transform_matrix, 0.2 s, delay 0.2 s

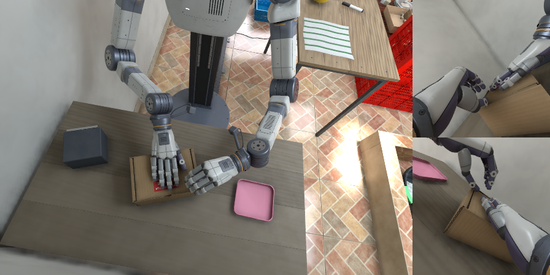R 583 -17 826, 35 15 -93, 88 27 38, 32, tips 55 104 75, 27 145 94, 4 156 98, -18 148 94, -40 124 83. L 644 63 906, 43 -61 -66, -38 54 -75, 20, tips 15 -29 124, 21 -64 126, 4 -64 125, -13 -65 122, -27 -67 109. Base. Camera 819 74 1583, -44 1 -90, -16 98 9
right matrix: -0.311 0.885 0.347 0.583 0.949 0.274 0.153 -0.017 0.041 0.377 -0.925 0.826; gripper: 0.032; thumb: 0.055 0.104 0.075; index: 0.027 0.145 0.094; middle: 0.004 0.156 0.098; ring: -0.018 0.148 0.094; little: -0.040 0.124 0.083
left matrix: -0.822 -0.377 0.427 0.644 -0.570 0.545 -0.615 0.063 -0.001 -0.749 -0.663 0.906; gripper: 0.020; thumb: 0.015 -0.029 0.124; index: 0.021 -0.064 0.126; middle: 0.004 -0.064 0.125; ring: -0.013 -0.065 0.122; little: -0.027 -0.067 0.109
base: 0.000 0.000 0.000

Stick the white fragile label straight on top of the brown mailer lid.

right matrix: -0.308 0.893 0.328 0.540 0.950 0.273 0.148 -0.034 0.043 0.358 -0.933 0.817; gripper: 0.030; thumb: 0.056 0.104 0.075; index: 0.027 0.143 0.098; middle: 0.004 0.152 0.102; ring: -0.018 0.145 0.097; little: -0.040 0.123 0.084
left matrix: -0.822 -0.384 0.421 0.644 -0.570 0.548 -0.613 0.064 0.005 -0.743 -0.669 0.897; gripper: 0.040; thumb: 0.015 -0.009 0.125; index: 0.021 -0.063 0.125
